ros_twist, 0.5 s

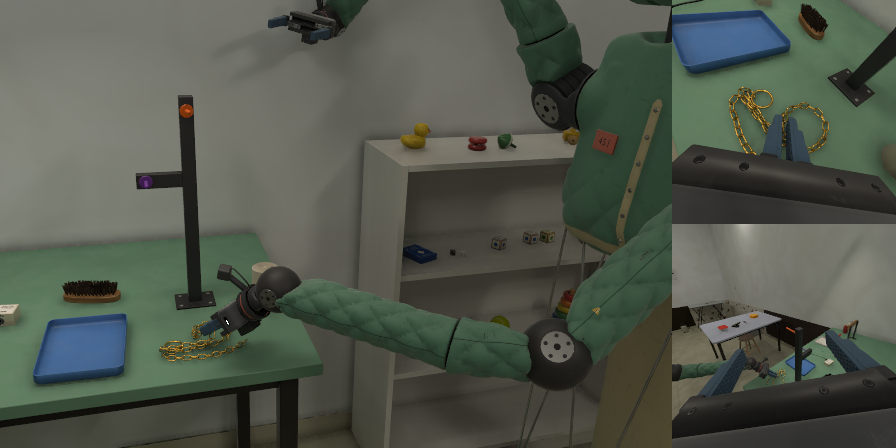R 617 -633 604, 80 60 -7, 60 -78 18, 110. L 950 -273 40, 49 -63 -61, -79 -61 0, 7. Camera 1262 898 707, -43 -84 -34, -90 44 3

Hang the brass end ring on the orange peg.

right_twist: {linear: {x: 0.002, y: 0.001, z: -0.001}, angular: {x: 0.00, y: 0.00, z: 0.00}}
right_gripper: {position: 0.110}
left_twist: {linear: {x: -0.007, y: 0.006, z: -0.013}, angular: {x: 0.00, y: -0.02, z: 0.02}}
left_gripper: {position: 0.000}
